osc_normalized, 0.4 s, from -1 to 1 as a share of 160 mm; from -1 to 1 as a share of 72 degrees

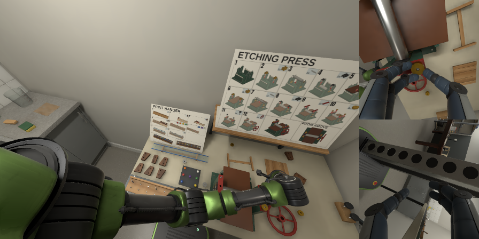R 50 -308 836, -47 81 -35, -45 12 89, 39, tips 0 -29 145, 12 28 146, -12 28 146. L 370 -348 1055, 0 0 -100, 94 -35 0, 13, tips 0 16 143, 12 -22 146, -12 -7 143. Base. Camera 106 12 1776, 62 17 -77, 26 -97 0

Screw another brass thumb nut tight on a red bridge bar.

[0.250, 0.082, 0.604, -0.169, -0.257, 0.008, 0.37, 0.000, 0.000, 0.000, 0.000, 0.000, 0.000, 0.000, 0.000, 0.000, -0.052, -0.089, 0.341, 0.001, 0.000, 0.004, 0.51, 0.000, 0.060, 0.008, 0.000, -0.063, 0.003, 0.000, -0.099, 0.016, 0.000, 0.000, 0.000]
